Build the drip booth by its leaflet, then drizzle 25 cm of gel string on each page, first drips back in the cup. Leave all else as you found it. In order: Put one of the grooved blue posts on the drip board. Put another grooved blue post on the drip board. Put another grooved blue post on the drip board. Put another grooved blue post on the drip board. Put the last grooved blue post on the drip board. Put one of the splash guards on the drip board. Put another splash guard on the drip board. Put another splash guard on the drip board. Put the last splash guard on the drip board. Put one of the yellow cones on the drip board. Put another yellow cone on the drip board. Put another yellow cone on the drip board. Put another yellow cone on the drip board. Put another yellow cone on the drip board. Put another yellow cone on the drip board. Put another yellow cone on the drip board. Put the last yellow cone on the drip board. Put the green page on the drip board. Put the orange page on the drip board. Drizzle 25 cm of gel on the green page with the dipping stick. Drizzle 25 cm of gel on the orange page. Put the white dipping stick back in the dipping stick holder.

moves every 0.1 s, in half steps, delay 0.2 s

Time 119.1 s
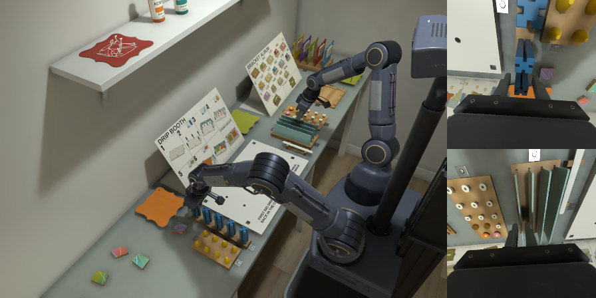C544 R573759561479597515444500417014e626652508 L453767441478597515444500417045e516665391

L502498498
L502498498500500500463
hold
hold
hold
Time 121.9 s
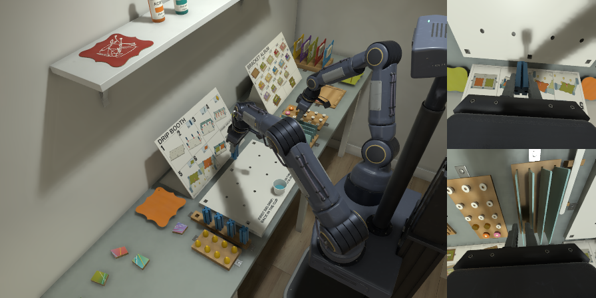C544 R573759561479597515444500417014e626652508 L497751509478597514444499417023e534669433

L561500594
L558500589
L553500580
L541502563
L527506540
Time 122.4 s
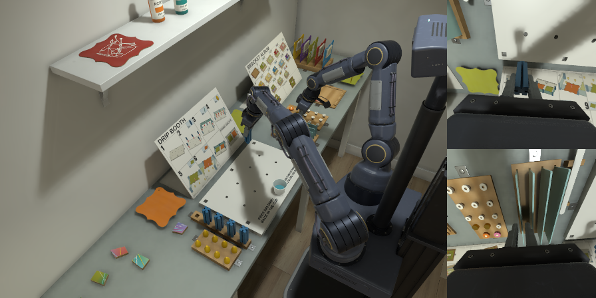C544 R573760561479597515444500417014e626652508 L512751534479597514444499417023e543684452

L512508518
L503510505
L500508498
L501506496
L501502496
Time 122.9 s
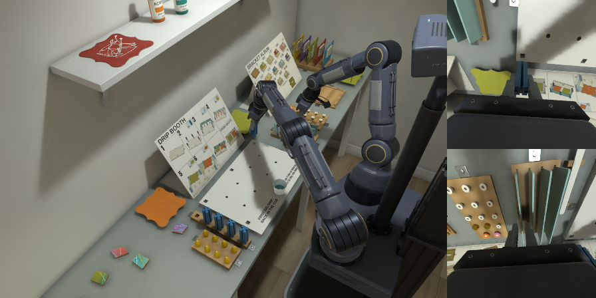C544 R573760561479597515444500417014e626652508 L517754542478597514444500417023e546690456

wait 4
L501498496
hold
hold
L501528494
L499554494502498500500
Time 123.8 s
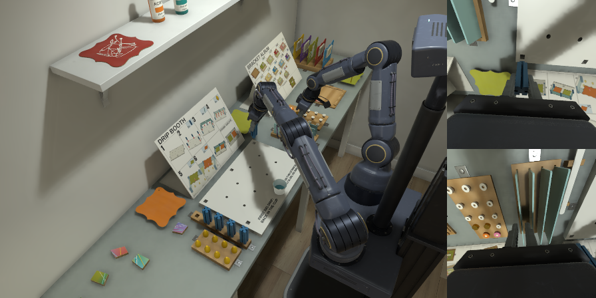C544 R573760561479597515444500417014e626652508 L517754541478597514444500417023e546690456

L499550494
L500522498
L502510498
L501512496
L501516496
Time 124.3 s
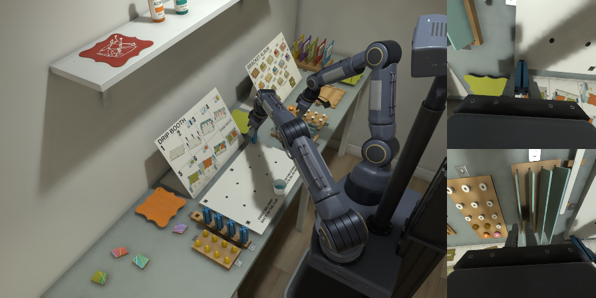C544 R573760561479597515444500417014e626652508 L517763541478596515444500417023e545692457

L499520496
L501512496
L501504496
hold
hold
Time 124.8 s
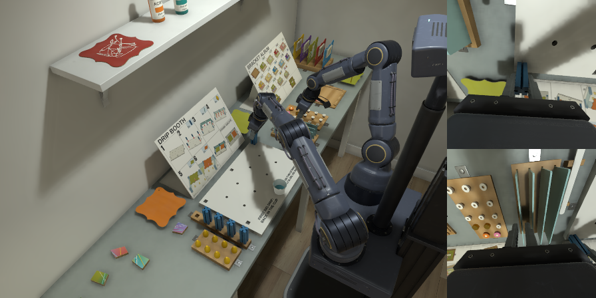C544 R573760561479597515444500417014e626652508 L517767541478596515444501417023e545692457

L501502496498500500523
hold
hold
hold
hold
hold
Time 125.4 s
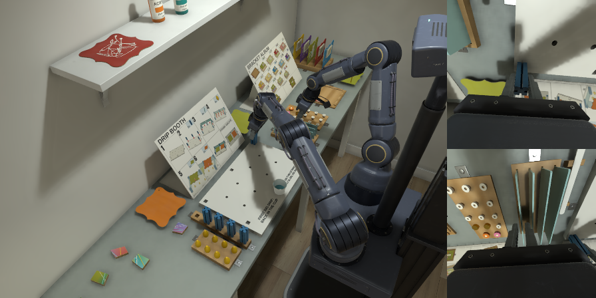C544 R573760561479597515444500417014e626652508 L517767541478597514444500417039e545693457

L500486498
L500464498
L499438494
L496418483
L483426461
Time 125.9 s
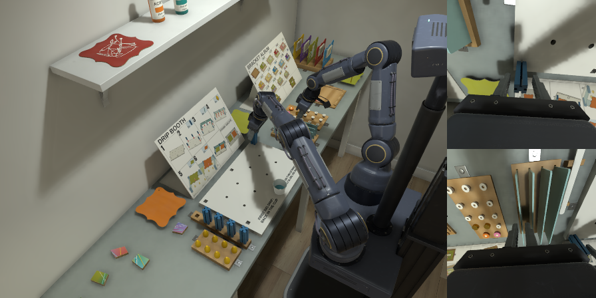C544 R573760561479597515444500417014e626652508 L517763541478597514444500417046e545691456

L468460429
L455488405
L452496396
L454498398
L452498398e467452422
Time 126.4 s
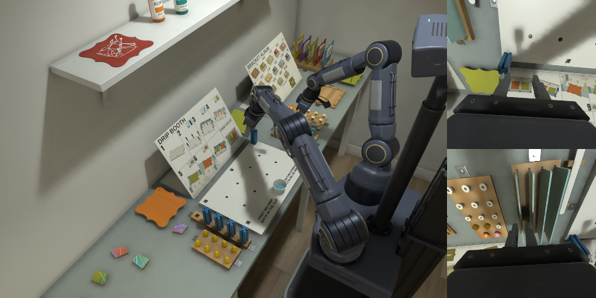C544 R573760561479597515444500417014e626652508 L509752526478596515444500417046e540673441

L452498398e468460425
L452496396500500500500e475464424
L452498396
L454498400
L452498398
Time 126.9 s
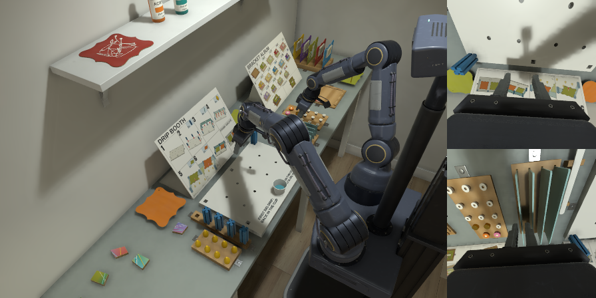C544 R573760561479597515444500417014e626652508 L497751500478596515444500417046e533662421

L454498400
L454498400
L452498398
L452498396
L452498398
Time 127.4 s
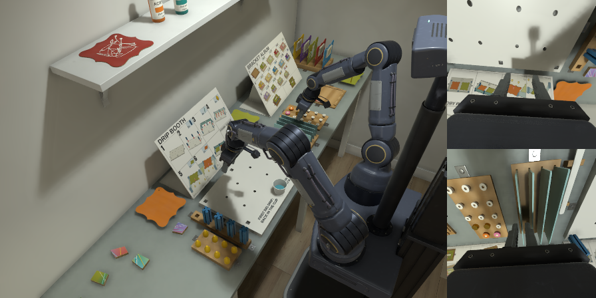C544 R573760561479597515444500417014e626652508 L484751474478596515444500417046e530657403

L454498400
L454498400
L455498403
L457498407
L465500422
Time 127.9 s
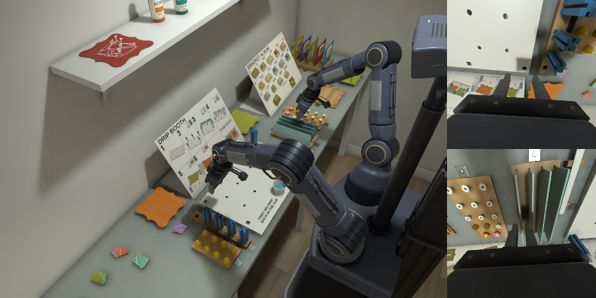C544 R573759561479597515444500417014e626652508 L471751448478596515444500417046e529655387

L474502442
L486506468
L494510485
L501512496
L502508500
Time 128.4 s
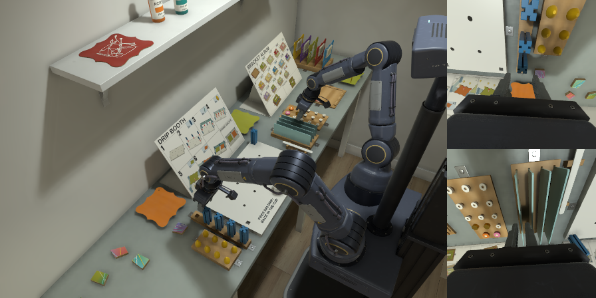C544 R573759561479597515444500417014e626652508 L464752433478596515444500417046e529655382

L502504500
hold
hold
hold
hold
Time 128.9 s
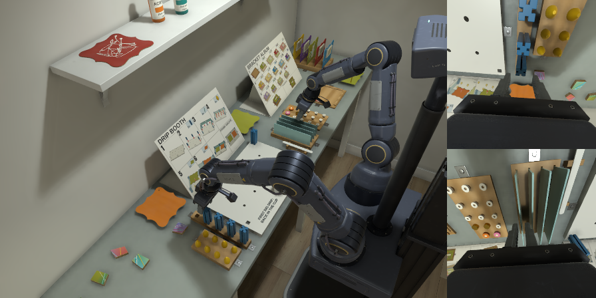C544 R573759561479597515444500417014e626652508 L464754433478597515444500417046e528655382

hold
L502500500
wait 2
L502498500
hold
L502500498
L502514498
L502530498
L502544500
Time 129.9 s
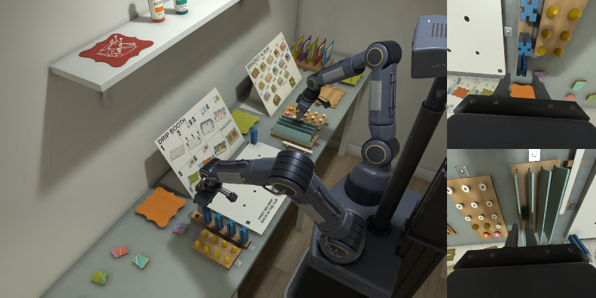C544 R573759561479597515444500417014e626652508 L464754433478596515444500417046e528656383

L502550500
L502546500
L502532498
L502514498500500500500
hold
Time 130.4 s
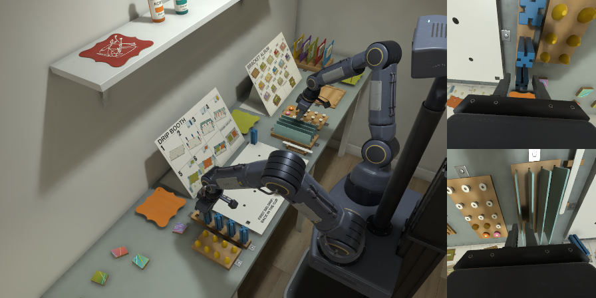C544 R573759561479597515444500417014e626652508 L464766434478597515444500417046e523659386

L500500498
L500500498500500500460
L500498498500500500460
L502498500500500500460
hold
L502500498500500500460
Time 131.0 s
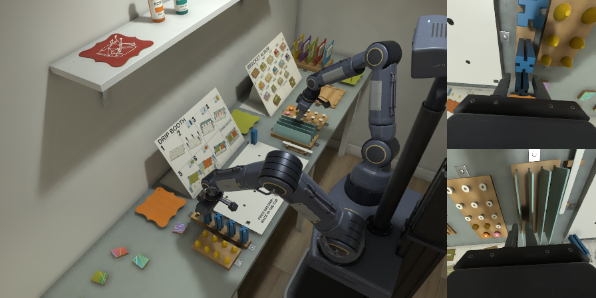C544 R573759561479597515444500417014e626652508 L464767434479597514444500417046e522659386

L500498498
hold
hold
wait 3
L502474498
L502448498
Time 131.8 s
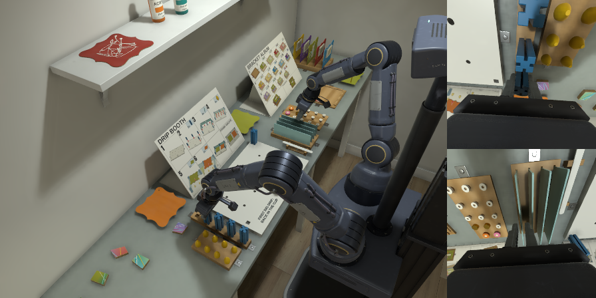C544 R573759561479597515444500417014e626652508 L464767434479597514444500417023e522659386

L504428501
L511424508
L536442529
L561466553
L579488568
